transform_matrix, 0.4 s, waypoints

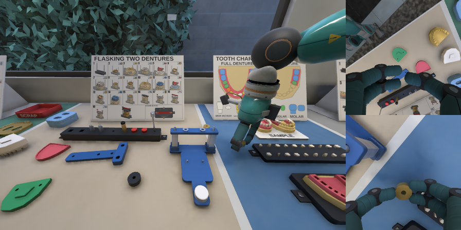R 452 -192 842, 1 0 -100, 69 -72 1, 18, tips 0 -19 129, 12 16 131, -12 16 131. L 331 355 1037, 0 -1 -100, 61 79 -1, 4, tips 0 11 130, 12 -10 130, -12 -11 130. Base. Head 0 28. Camera 200 0 1071, 88 0 -47, 0 -100 0
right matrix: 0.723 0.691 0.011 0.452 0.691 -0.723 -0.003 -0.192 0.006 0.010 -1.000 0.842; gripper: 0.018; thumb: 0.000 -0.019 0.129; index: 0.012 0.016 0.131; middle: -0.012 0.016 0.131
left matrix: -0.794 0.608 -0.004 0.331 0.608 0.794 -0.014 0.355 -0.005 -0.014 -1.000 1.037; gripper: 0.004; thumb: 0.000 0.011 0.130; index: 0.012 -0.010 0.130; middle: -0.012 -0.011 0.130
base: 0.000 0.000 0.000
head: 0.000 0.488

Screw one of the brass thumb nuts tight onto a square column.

right matrix: 0.200 0.980 0.009 0.458 0.979 -0.201 0.023 -0.132 0.024 0.004 -1.000 0.921; gripper: 0.003; thumb: 0.000 -0.012 0.126; index: 0.012 0.010 0.128; middle: -0.012 0.009 0.128
left matrix: -0.794 0.608 -0.004 0.330 0.608 0.794 -0.014 0.355 -0.005 -0.014 -1.000 1.037; gripper: 0.000; thumb: 0.000 0.009 0.130; index: 0.012 -0.007 0.130; middle: -0.012 -0.008 0.131
